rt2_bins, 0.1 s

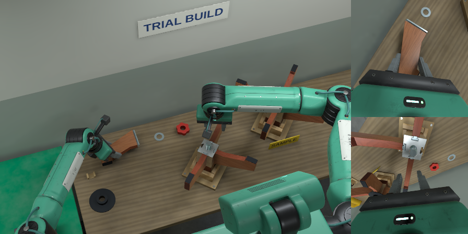R 607 -126 993, 13 -17 -98, 42 90 -10, 42. L 716 210 848, 19 -49 -85, -93 -37 0, 49. Base. Camera -244 327 2368, 55 -20 -81, -32 -95 2

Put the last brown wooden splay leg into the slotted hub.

0 125 132 134 113 123 155 140 116 122 142 126 135 131 163 128 128 128
